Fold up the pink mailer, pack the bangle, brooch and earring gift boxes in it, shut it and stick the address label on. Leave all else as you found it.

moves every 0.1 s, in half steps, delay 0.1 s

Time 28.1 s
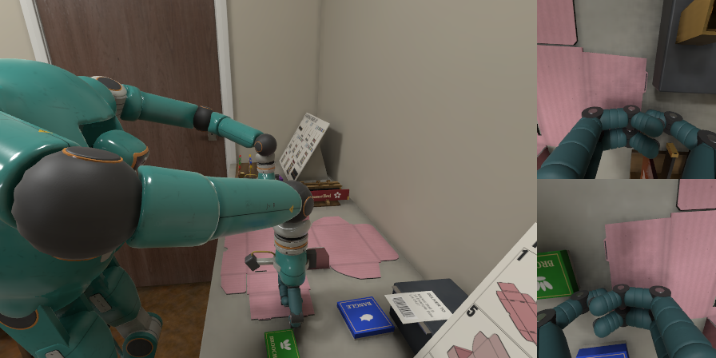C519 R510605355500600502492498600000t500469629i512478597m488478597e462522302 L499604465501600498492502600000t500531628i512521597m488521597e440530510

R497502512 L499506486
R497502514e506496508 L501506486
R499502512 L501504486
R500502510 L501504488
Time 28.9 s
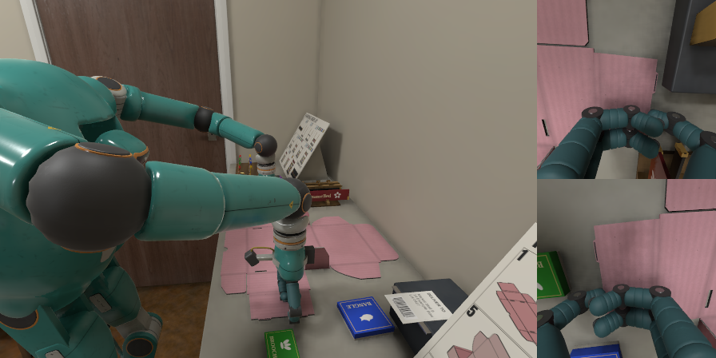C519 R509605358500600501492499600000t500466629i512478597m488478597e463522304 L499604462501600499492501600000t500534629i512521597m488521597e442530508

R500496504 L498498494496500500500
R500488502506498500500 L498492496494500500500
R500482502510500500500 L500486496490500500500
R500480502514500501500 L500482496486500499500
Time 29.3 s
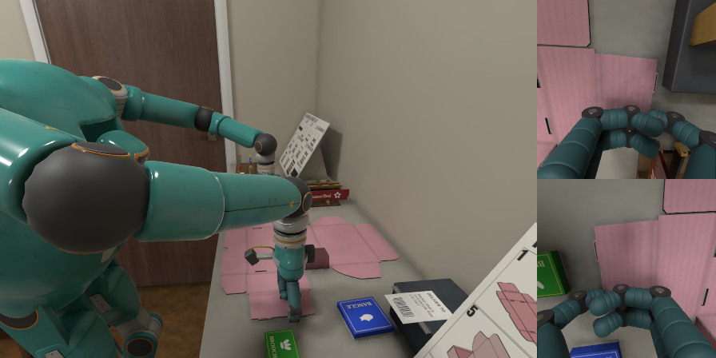C519 R509604358500600504492496600000t500467630i512478597m488478597e463521303 L499603462501600497492504600000t500533630i512521597m488521597e441530509

R500482504518500501500 L500482498482500499500
R500484504518500501500 L500482498480500499500
R500484506518500503500 L500484496480500499500
R500482506520500503500 L500484494482500499500
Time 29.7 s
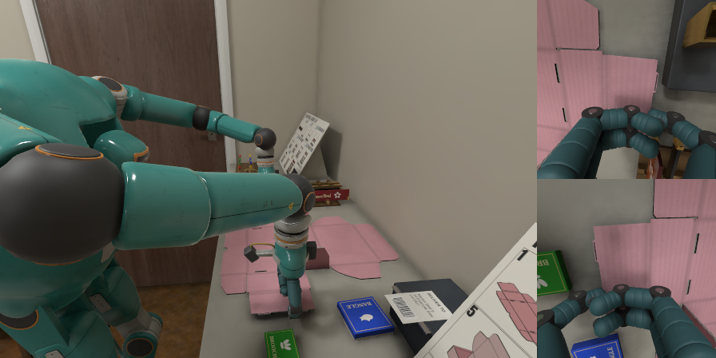C519 R509600358499599516492485598000t500466630i512478597m488478597e460521298 L499599461502599484492516598000t500534630i512521597m488521597e438530512

R498484508520500503500 L500482492482500499500e487494515
R498484508520498501500 L498482490480500499500
R499484512520498501500 L500482490480502497500
R499482514520500501500 L501482486480502497500
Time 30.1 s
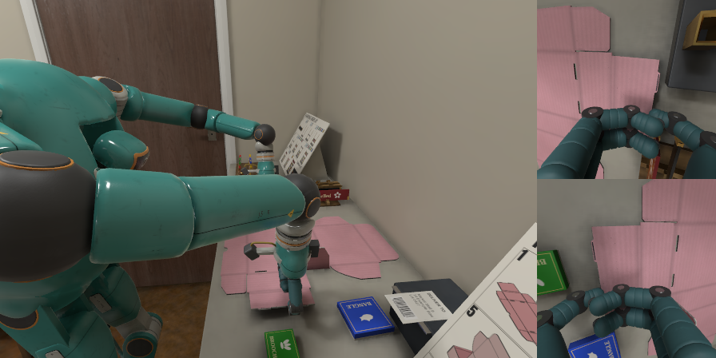C519 R509596359498596529492471595000t500464631i512478597m488478597e457521294 L499595460503596471492529595000t500536631i512521597m488521597e435529516

R497482518522500503500 L501482482478500499500
R497482520522498503500 L501482480478500499500
R497484524518498501500 L501482476482500499500
R497486528516500501500 L501484470482500499500
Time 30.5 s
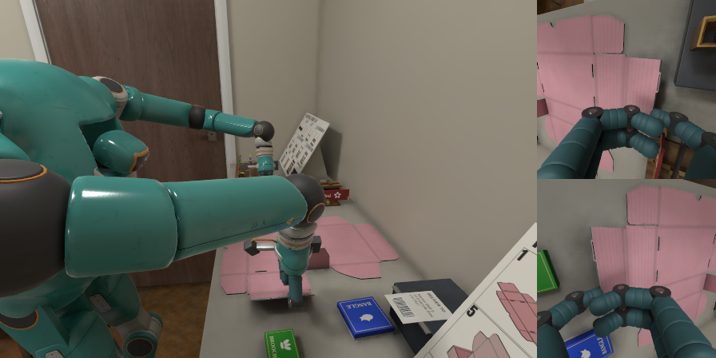C519 R509591361497591542493458591000t500463630i512478597m488478597e455522291 L499590458504591459492541591000t500538630i512521597m488521597e432530518

R496488534516500503500 L502488464484502499500
R496494538514498503500e506504506 L502494460488502499500
R496500540 L502500456
R496504538 L502504458494500502500
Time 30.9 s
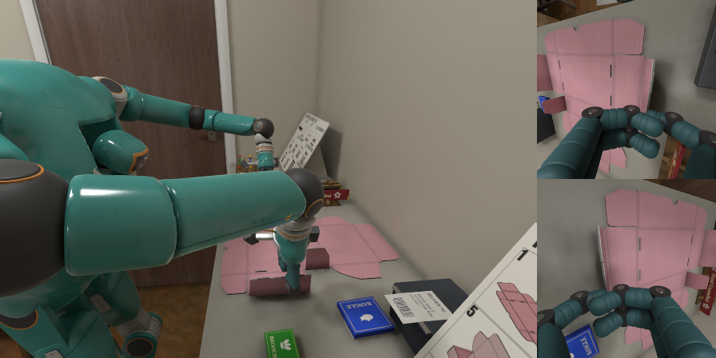C519 R509587367497587549493451587000t500471627i512478597m488478597e455522291 L499586452505587452493548587000t500529626i512521597m488521597e432530518

R496506534 L502508464
R497510530 L501512470
R497514526 L501514474
R497512520 L501514482500500500500
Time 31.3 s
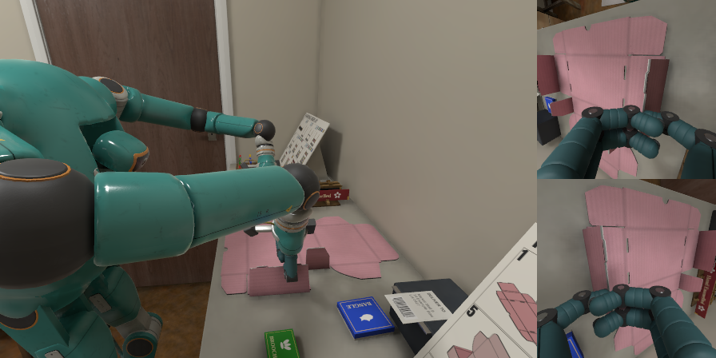C519 R508587374496587550492450586000t500473626i512478597m488478597e457523294 L500586445505587450493550586000t500526626i512521597m488521597e435532515

R500504498496502500500 L500502502504500500500
R503488474492502500500 L499484526508500500500
R502482452488500499500 L496480548512500501500
R497484446484498499500 L487484553516502503500e489466519
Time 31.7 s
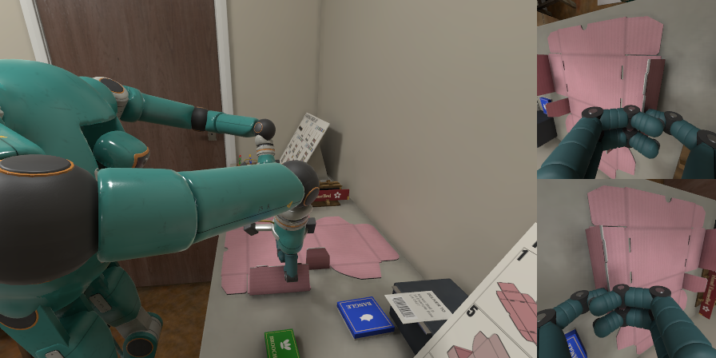C519 R508587372497589546493454588000t500469629i512478597m488478597e457522294 L500586448504589454493546588000t500531629i512521597m488521597e435531515

R464486460478500499500 L460486532524502503500
R427488480472500499500 L432486507530500501500
R408492492468500498500 L416492492532500502500
R410496498468500498500 L420496488530500503500
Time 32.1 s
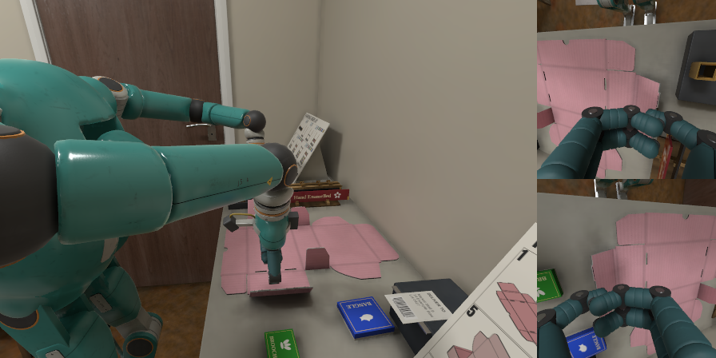C519 R498584364498595530492470595000t500469629i512478597m488478597e454515289 L489583453503596471493529596000t500531629i512521597m488521597e432524520

R421514510468500498500e517484517 L435514479530500503500
R439534521468500498500 L453534470530500503500
R463540524476500499500 L473538469524500503500
R483534521484500499500 L489532477516500503500
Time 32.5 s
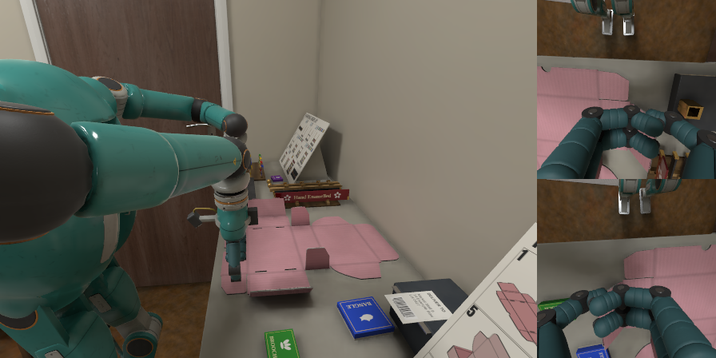C519 R482588367500600507492493599000t500469629i512478597m488478597e457512292 L476587449501600493492507599000t500531629i512521597m488521597e436523517

R491522512492500500500 L495520488
hold
R500500500 L498500500500500500500
hold
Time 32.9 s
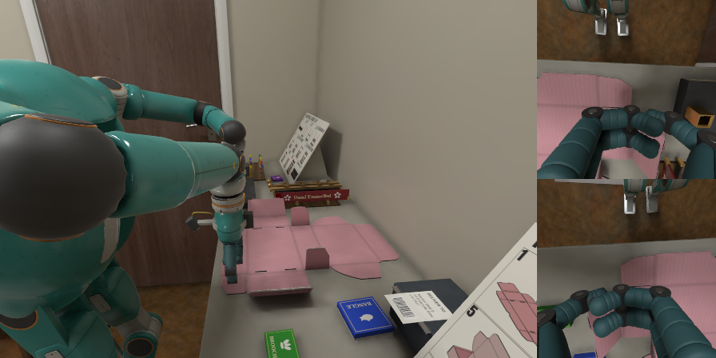C519 R481591368501600502492498600000t500469629i512478597m488478597e461515298 L475591447500600498492502600000t500531629i512521597m488521597e439525513

R500504502 L500504498
R498516502 L500516498
R498532504 L496532496
R498548504 L496548496
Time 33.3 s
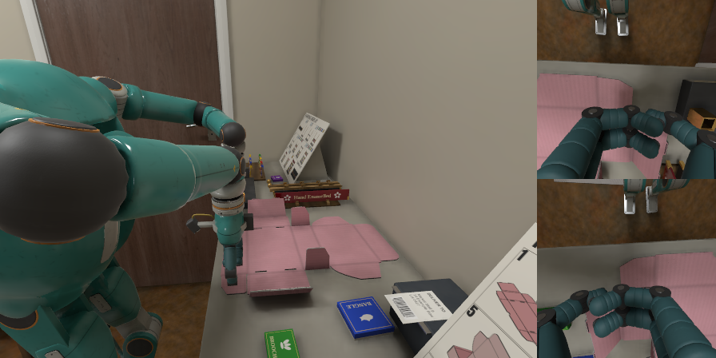C519 R481594369500600502492498600000t500469629i512478597m488478597e461515298 L475593446500600498492502600000t500531629i512521597m488521597e439526513

R500556502 L498556496
R500548500 L500550498
R500532502 L500534498
R500516506 L498516494
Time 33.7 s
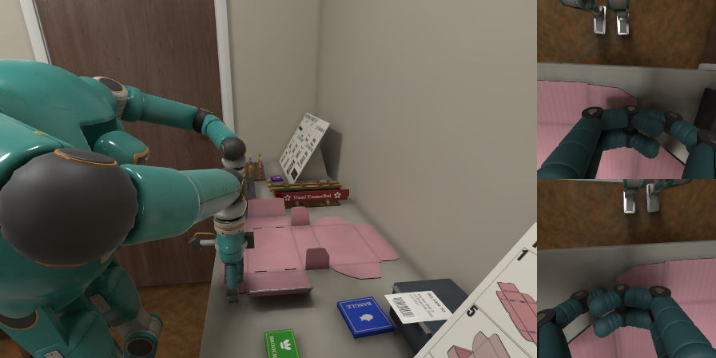C519 R481604369500600502492498600000t500469629i512478597m488478597e461522300 L475603446500600498492502600000t500531629i512521597m488521597e439532511

R499506512 L501506488
R497504516 L501506484
R497502518 L501504482
R499502516 L501504482
